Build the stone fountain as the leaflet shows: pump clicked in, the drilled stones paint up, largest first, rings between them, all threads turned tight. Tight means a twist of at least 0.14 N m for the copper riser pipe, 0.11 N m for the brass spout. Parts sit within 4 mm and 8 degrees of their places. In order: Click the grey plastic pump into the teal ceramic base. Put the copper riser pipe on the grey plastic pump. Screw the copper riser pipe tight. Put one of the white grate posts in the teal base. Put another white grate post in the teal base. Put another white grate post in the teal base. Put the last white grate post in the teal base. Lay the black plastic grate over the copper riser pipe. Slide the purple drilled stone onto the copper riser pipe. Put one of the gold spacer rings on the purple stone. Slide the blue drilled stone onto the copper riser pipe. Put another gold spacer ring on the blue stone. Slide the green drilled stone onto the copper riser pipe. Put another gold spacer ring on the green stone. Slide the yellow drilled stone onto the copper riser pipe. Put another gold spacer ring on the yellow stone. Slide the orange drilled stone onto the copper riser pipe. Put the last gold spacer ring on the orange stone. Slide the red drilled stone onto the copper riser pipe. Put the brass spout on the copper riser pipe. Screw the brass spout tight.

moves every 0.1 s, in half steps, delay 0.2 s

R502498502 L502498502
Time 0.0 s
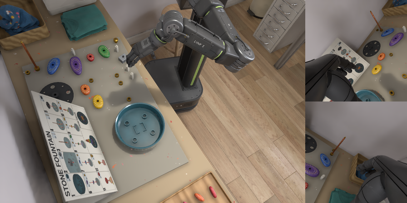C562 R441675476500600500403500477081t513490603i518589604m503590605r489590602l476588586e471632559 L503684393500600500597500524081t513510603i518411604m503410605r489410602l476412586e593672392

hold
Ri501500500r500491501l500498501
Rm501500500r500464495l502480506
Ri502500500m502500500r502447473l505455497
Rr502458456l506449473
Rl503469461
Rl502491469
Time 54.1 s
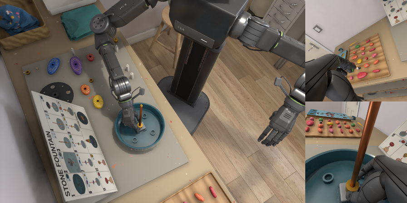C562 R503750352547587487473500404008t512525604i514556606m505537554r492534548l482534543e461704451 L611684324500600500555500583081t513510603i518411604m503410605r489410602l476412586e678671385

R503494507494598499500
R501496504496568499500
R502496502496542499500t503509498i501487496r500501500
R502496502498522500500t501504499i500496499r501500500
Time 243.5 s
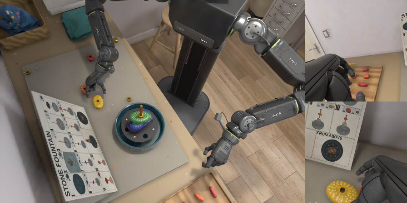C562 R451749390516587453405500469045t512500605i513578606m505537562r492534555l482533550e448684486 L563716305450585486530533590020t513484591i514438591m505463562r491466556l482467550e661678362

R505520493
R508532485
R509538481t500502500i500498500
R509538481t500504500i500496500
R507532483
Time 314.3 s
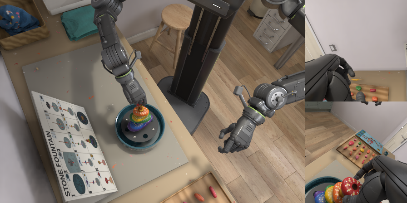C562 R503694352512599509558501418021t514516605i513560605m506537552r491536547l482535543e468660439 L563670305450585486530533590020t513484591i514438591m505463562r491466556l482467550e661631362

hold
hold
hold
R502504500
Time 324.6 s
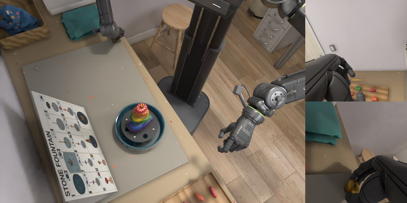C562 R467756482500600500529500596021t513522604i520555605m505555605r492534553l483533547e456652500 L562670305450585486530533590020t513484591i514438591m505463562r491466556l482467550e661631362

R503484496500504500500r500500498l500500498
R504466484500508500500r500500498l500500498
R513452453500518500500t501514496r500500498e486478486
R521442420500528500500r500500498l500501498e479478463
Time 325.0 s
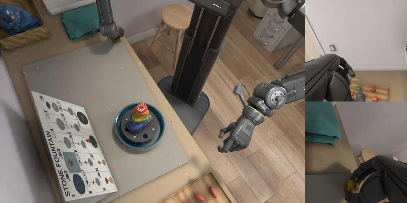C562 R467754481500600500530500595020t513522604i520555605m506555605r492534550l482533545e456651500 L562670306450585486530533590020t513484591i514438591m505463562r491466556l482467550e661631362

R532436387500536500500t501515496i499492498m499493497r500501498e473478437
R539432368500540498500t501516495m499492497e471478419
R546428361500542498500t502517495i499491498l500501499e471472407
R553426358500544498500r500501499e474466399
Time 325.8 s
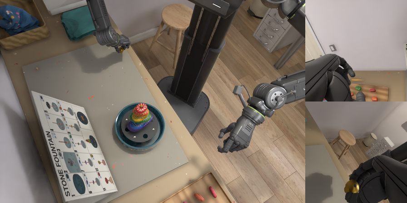C562 R480733443500600500566500575020t513522604i521555605m505554605r492536547l482535543e448642477 L562670305450586486530533590020t513484591i514438591m505463562r491466556l482467550e661631362

R553428356500554498500e505486420
R553430354500556498500e509490423
R551432352498556498500e513490421
R548432349498554500500
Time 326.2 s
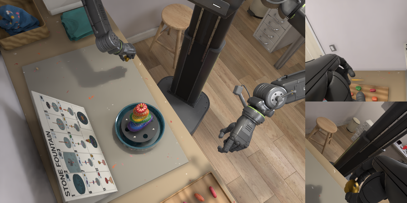C562 R489720418499600501587500549020t513522604i521555605m505554605r492536547l482535543e448639464 L562670305450585486530533590020t513484591i514438591m505463562r491466556l482467550e661631362

R542434346498552500500
R538434346498548500500
R536432348498544498500
R534428347498540498500e540480407
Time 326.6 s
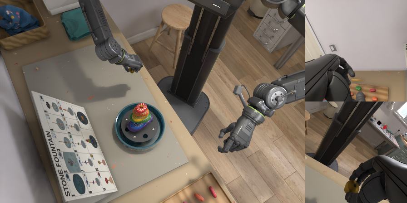C562 R495711396499600501596501527020t513522604i521555605m505554605r492536547l482535543e451637450 L563670305450585485530533590020t513484591i514438591m505463562r491466556l482467550e661631362

R531424351498534500500
R531418355498530500500
R530418363498524500500
R528420375496520499500
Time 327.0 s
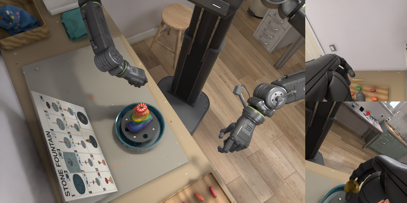C562 R499700372500600502600500507020t513522604i521555605m505554605r492536547l482535543e458634435 L563670305450586486530533590020t513484591i514438591m505463562r491466556l482467550e661631362

R524440400
R518462428496508501500
R512482459498506500500
hold
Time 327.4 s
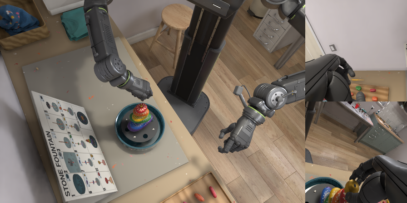C562 R503690354500600501600500499020t513522604i521555605m505554605r492536547l482535543e467631423 L563670305450585486530533590020t513484591i514438591m505463562r491466556l482467550e661631362

Ri498490497
hold
hold
hold
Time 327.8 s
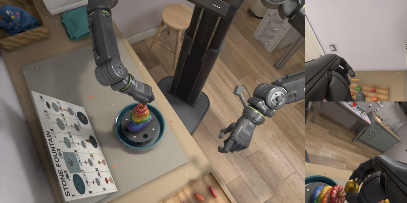C562 R504689352500600501600500497020t513522604i521555605m505554605r492536547l482535543e469631421 L563670305450585486530533590020t513484591i514438591m505463562r491466556l482467550e661631362

hold
hold
R497498504
R497498506
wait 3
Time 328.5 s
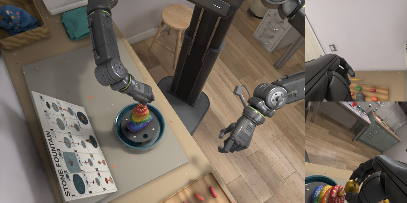C562 R504689352500600500600500497020t513522604i520555605m505554605r492536547l482535543e469631421 L563670305450585486530533590020t513484591i514438591m505463562r491466556l482467550e661631362

hold
R499502504
R500508502
R500512502
R500514502
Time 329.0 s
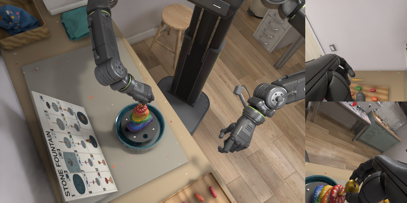C562 R504689352500600500600500497020t513522604i520555605m505554605r492536547l482535543e469631421 L563670305450585486530533590020t513484591i514438591m505463562r491466556l482467550e661631362

R499514504500500498500
R499514504
R499514504502500498500e511504492
R500514502
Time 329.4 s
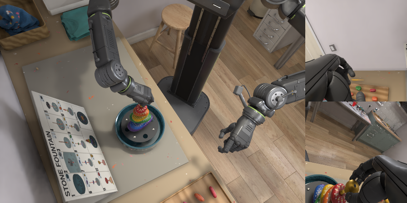C562 R504692352501600501600499497020t513522604i520555605m505554605r492536547l482535543e470633421 L563670305450585486530533590020t513484591i514438591m505463562r491466556l482467550e661631362

R500512502
R500512502
R499510504
R499512504
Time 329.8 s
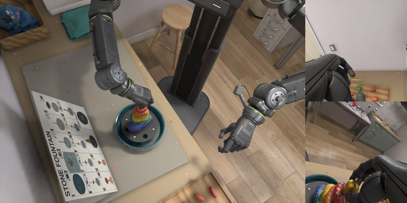C562 R504694351501600502600499497020t513522604i520555605m505554605r492536547l482535543e471633420 L563670305450585486530533590020t513484591i514438591m505463562r491466556l482467550e661631362

R499510504
R499510504
R499506504
hold
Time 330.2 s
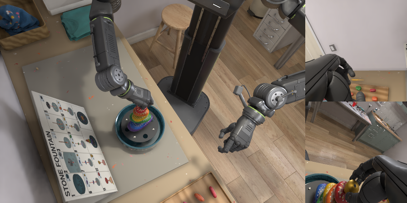C562 R504697352501600502600499497020t513522604i520555605m505554605r492536547l482535543e472635420 L563670305450585486530533590020t513484591i514438591m505463562r491466556l482467550e661631362

hold
hold
R499500504500524500500
R499500504500550500500
R497500504498584500500e442482554
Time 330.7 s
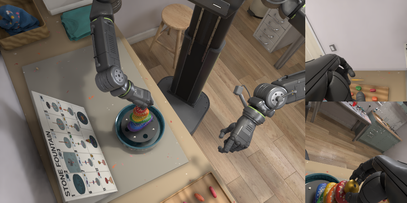C562 R504697351501600502600499497020t513522604i520555605m505554605r492536547l482535543e471635420 L563670305450585486530533590020t513484591i514438591m505463562r491466556l482467550e661631362

R497500506498606500500
R497500506498618500500
R499500504498618498500e466416527
R499500504497604495500
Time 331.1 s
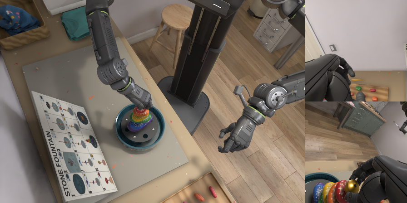C562 R504697351500600501589500454020t513523604i521555605m505554605r492536547l482535543e462630429 L563670305450585486530533590020t513484591i514438591m505463562r491466556l482467550e661631362

R501500506497588495500e501420492
R503500508499582496500e498470502 Le496502497
R503500507500586498500e492522511 Le496502497
R501500504498602498500
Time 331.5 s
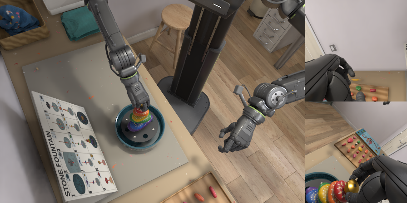C562 R504697352501600500545500411019t512523604i521555605m505554605r492536547l482535543e460617430 L563670305450585486530533590020t513484591i514438591m505463562r491466556l482467550e661631362

R500498502496618499500e507564497
R500498502494628501500
R500498502496630501500t504516496i497489497e543542454
R502498502496618501500e555516439
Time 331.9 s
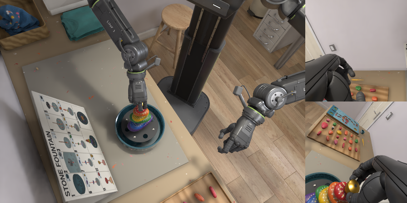C562 R504697352502600500497501400019t511523604i521555605m505555605r492536547l482535543e460626430 L562670305450586486530533590020t513484591i514438591m505463562r491466556l482467550e661631362

R502498502498600502500t503512497i498492498m500494498e558484436
R500500502499568504500t501504499i500497499m500498499e548474448
R499500504500540502500t500500499i501500500m500501500e533472464
R499498504502520502500t500499500i501501500m500502500
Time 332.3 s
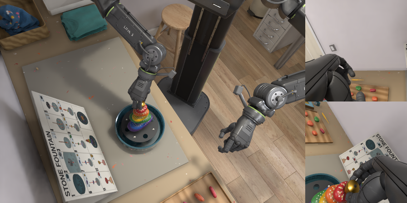C562 R504697352501600497436499423021t511522604i520555606m505555605r492536547l482535543e468626422 L563670305450585486530533590020t513484591i514438591m505463562r491466556l482467550e661631362

R499498504502508502500t501499500i500502500m500502500e512480488
R499498504502480502500t501498500i500503500m500502500
R497498504500448500500t501495500i500507500m500506500r500500501l500500501
R497498504500412500500t501495500i500507500m500506500r500498503l501498502
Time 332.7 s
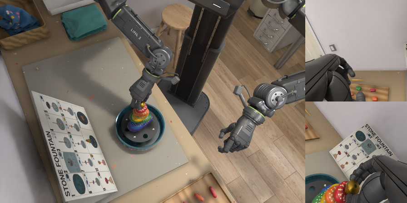C562 R504697352500600498432499427025t512520604i520557606m505558605r492536547l482535543e470623419 L563670305450585486530533590020t513484591i514438591m505463562r491466556l482467550e661631362

R497498506500384500500r500499505l500498504
R497498508500366500500m501502500r500499503l500499503e457460548
R499498508500362498500r500500502e480436525 Le498506500
R497496506498380498500r500500502l500500501e499434506
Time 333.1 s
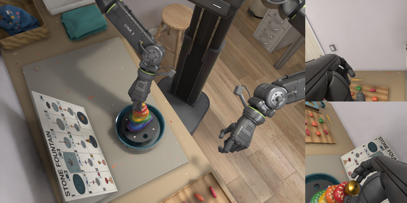C562 R504697352501600499471499404036t512515604i520564606m505563605r492534551l482533546e463619426 L563670305450585486530533590020t513484591i514438591m505463562r491466556l482467550e661631362

R498492500496404497500l500500501e511446493
R497490495494424497500r500500502l500500501e502484500
R497492495494434497500l500500501
R496496497496426499500r500500502l500500501
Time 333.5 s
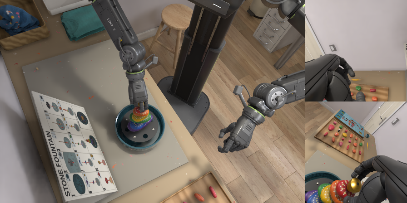C562 R504698353501600501534501406036t512515604i520564606m506564605r492534553l482533547e463611427 L563670305450585486530533590020t513484591i514438591m505463562r491466556l482467550e661631362

R498498502498410498500l501500502
R497498504500388498500
R499496504501370496500e544594464
R503496505499370494500t500505501i500494500m500495500
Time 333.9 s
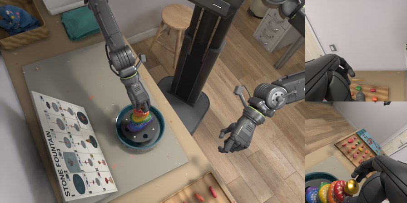C562 R503697352500600501569501428037t512515604i520564606m506564605r492534555l482533549e461625429 L563670305450585486530533590020t513484591i514438591m505463562r491466556l482467550e661632362

R505496505499382494500
R505496505499410496500i500494500m500495500
R503496505498446498500t500505500i499493500m500495500
Rt500506500i500493500m500495500
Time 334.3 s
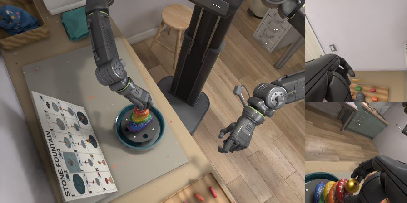C562 R503697352501600502599499487028t513519605i520559606m506559605r492534555l483533550e471634421 L563670305450585486530533590020t513484591i514438591m505463562r491466556l482467550e661631362

Rt500506500m500495500
Rt500504499i500496499m500498499
Rt501511497i498493498m500495498r500500499l500500499
R499500504t502518494i498490496m499492496r500500497l500500498
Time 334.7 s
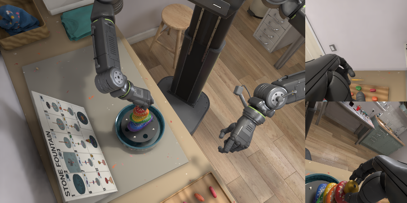C562 R504697352502600501600498504022t513521606i521555606m506556606r492534555l483533550e473635419 L563670305450585486530533590020t513484591i514438591m505463562r491466556l482467550e661631362

R499500504500514500500t502519493i498489496m499491496
R499500504500538500500t502518494l500500498e471492522
R497500504500570500500r500500498l500500498
R497500504500600502500r500500498
